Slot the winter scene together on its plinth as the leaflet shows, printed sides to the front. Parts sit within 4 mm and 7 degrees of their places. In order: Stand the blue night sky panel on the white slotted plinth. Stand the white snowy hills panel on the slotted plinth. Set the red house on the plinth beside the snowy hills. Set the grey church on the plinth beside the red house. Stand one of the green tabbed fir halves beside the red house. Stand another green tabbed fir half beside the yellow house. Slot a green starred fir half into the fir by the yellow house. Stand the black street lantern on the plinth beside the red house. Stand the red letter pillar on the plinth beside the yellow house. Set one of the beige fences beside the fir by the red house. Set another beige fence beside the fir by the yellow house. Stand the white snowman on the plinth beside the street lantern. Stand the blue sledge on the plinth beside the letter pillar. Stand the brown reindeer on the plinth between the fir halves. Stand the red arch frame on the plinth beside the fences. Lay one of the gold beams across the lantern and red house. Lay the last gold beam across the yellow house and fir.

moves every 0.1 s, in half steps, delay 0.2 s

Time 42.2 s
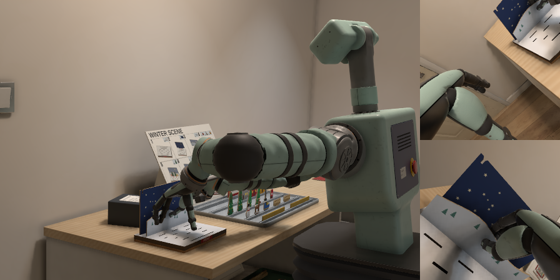C507 R480606672468593519424463553010t517543601i518565606m504566605e568576702 L486591597501600500586499449080t513510603i518411604m503410605e518535512

hold
hold
Ri500501500
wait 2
R504476500
R504450500
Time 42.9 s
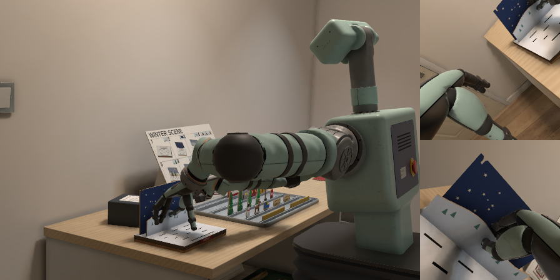C507 R480606672468593519424463553008t517545599i518566606m504566605e568576702 L486591597501600500586499449080t513510603i518411604m503410605e518535512

R502424502e487476505
R502408502e483468504
R502410504e484468502
R501422510
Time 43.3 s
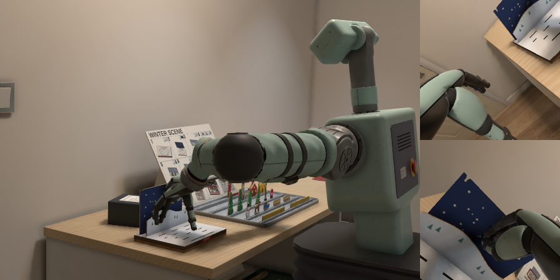C507 R480591673468593519424463553008t517545599i518566606m504566605e566572703 L486591597501600500586499449080t513510603i518411604m503410605e518535512

R498440534
R495460560498500502500
R494476584496500504500
R497488600496500504500e531480562
